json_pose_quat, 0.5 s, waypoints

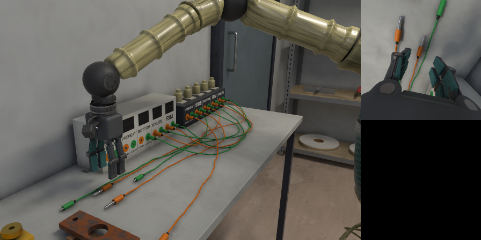R 812 151 61, 2 1 -100, 96 -30 2, 56. Camera 423 799 433, 26 -91 -32, -96 -28 -1
{"arm": {"position": [0.812, 0.151, 0.061], "rotation": [0.003, 0.805, 0.594, 0.010], "gripper": 0.056}}

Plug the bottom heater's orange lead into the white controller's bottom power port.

{"arm": {"position": [0.808, 0.150, 0.040], "rotation": [0.003, 0.805, 0.593, 0.010], "gripper": 0.019}}
